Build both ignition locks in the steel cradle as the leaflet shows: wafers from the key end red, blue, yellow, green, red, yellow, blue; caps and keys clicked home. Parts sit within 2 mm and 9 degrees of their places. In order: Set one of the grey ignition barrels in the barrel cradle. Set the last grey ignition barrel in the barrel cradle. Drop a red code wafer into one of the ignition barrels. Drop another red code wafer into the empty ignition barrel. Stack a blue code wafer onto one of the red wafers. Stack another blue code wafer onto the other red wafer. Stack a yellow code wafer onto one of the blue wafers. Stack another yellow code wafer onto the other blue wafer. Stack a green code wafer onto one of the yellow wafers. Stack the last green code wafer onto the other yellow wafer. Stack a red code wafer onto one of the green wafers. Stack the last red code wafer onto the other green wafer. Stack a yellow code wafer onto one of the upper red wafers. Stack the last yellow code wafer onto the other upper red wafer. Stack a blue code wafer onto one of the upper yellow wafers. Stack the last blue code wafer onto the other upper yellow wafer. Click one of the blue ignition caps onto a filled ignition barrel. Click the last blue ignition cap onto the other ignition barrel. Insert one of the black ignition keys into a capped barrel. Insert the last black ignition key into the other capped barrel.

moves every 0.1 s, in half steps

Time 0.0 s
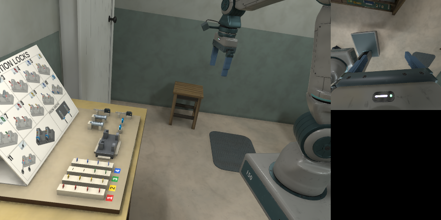C527 R562574478500600501482499598110e597490400

hold
B505500500
B518500500
B532500500
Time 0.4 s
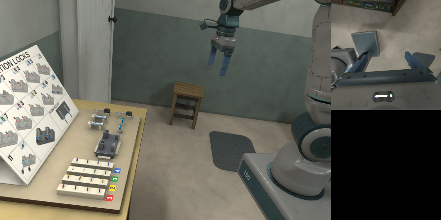C527 R559573477499600501482499598110e594490400

B538500500
B532500500
B517500500
hold
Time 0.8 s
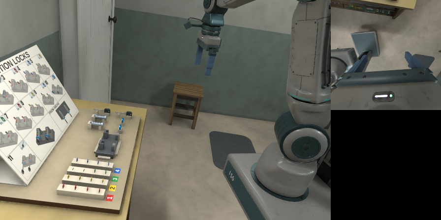C527 R547574475500600501482499598110e582490397

hold
hold
hold
hold
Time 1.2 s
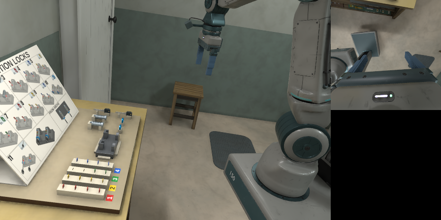C527 R547574475500600501482499598110e582490397

hold
R478510493500502500460
R452522486500504500460
R428534479500506500460
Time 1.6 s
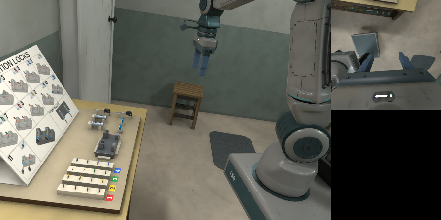C527 R541577473500600501484499599070e580491398

R415540476500506500460
R408542476500506500463
R406542475500506500500
R409542474
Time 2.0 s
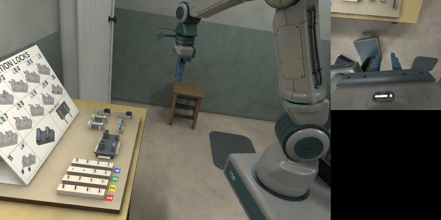C527 R522586468500600501489499599028e567495398

R409542474500504500500
R409544474500506500500
R406544475499506502500e434538495
R408542473499506502500
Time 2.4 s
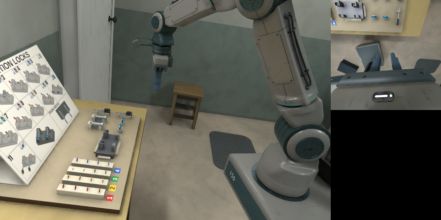C527 R502595462500600500492500600028e554502397

R409542474500506500500
R409542474500506500500
R408542473
R408542473501504503500
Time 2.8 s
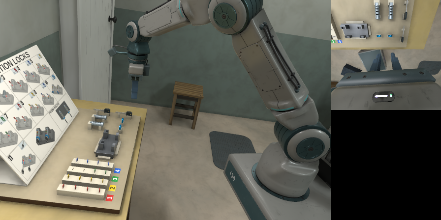C527 R483603457501600500495500600028e540511397

R409544474501506503500
R408544476499506502500
R408542476500506500500e442566501
R408542476500506500500e445570500
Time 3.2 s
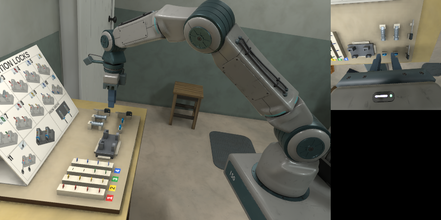C527 R464612451501600500500500600028e529524397

R412540474e450572503
R433532483499504502500
R454522489499504502500
R479514496
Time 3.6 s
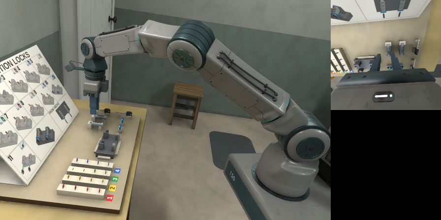C527 R451618448500600500503500600028e520537399

R492510497
hold
hold
R502500501
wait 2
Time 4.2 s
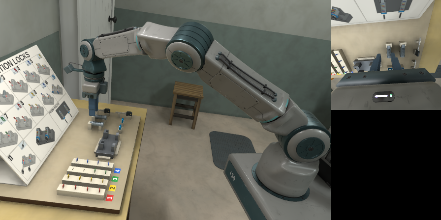C527 R451620448500600500503500600028e520538399

hold
R505536510503502499500
R511570519
R509572515
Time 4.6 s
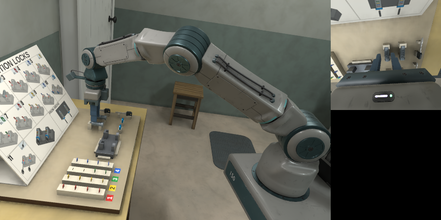C527 R452629450500600501504499600028e519540400

R503546507
R500524500
R500514500
hold
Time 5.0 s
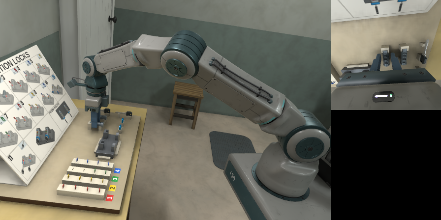C527 R452634451500600501503499600028e517543401

R500500500
R500500500500500500472
R500500500
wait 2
R500496500
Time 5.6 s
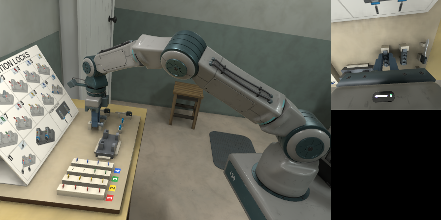C527 R452634450500600501503499600016e517543401

R500486500
R502472497
R511460479
R523456458
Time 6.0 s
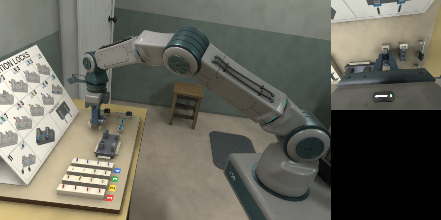C527 R453629449500600501504499600016e519540399

R532462435
R540474424e529442433
R544488417
R544496417
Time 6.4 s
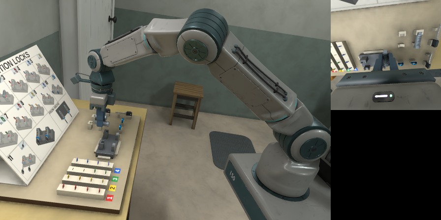C527 R461623434500600501504499600016e525527386

R543502418
R541506422
R532508435
R523510458
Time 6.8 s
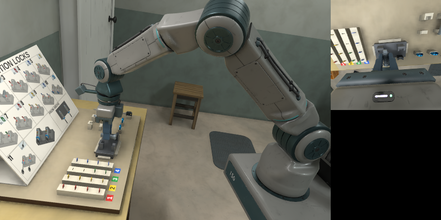C527 R469624418500600501504499600016e532519377

R510510480
R504510493
hold
R500502500
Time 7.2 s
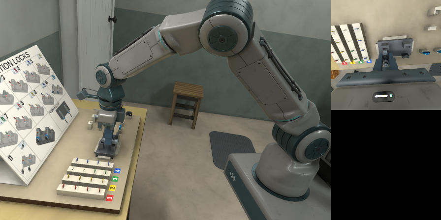C527 R471626416500600501504499600016e532519376

hold
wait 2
R497502501
R496504500502500501500
R496506500
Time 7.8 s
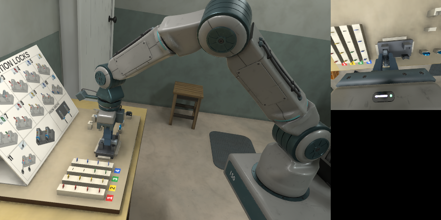C527 R470627416500600501504499600016e532519376

R500508500
R500510500
R500510500
R500506500
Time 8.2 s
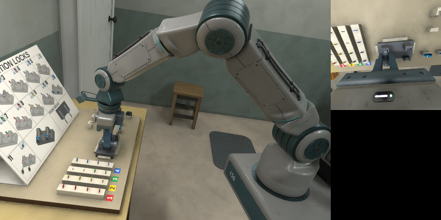C527 R470629416500600501504499600016e531520376

hold
hold
R500502500500500500512
hold
hold
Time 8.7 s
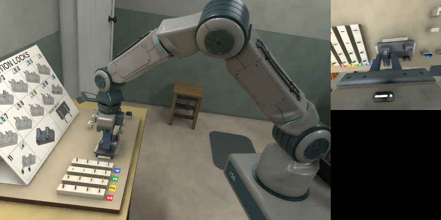C527 R470629416500600501504499600028e531521376

hold
R500490500
R500474500
R497466512
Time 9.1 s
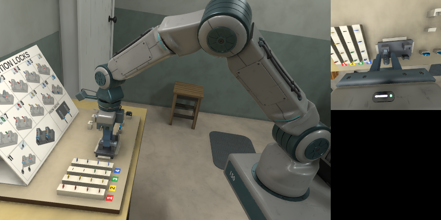C527 R470626416499600501503499600028e532519375

R488472533
R479484558
R472492580e473530542
R468496589e468538549
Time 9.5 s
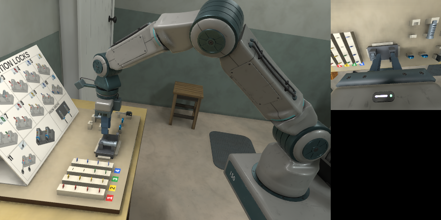C527 R465622429500600501503499600028e529522381

R467498591e469542556
R467500591e470544561
R469500592
R467506591
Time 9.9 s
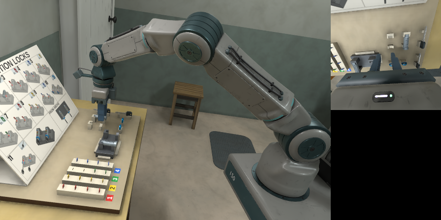C527 R458622448500600501504499600028e523531394

R467514591
R472524580
R481532559
R488528533
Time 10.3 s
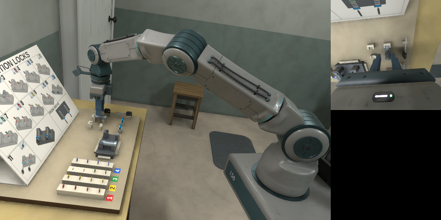C527 R453628463500600501503499600028e519544408

R494518513500500500500
R498510503
hold
hold
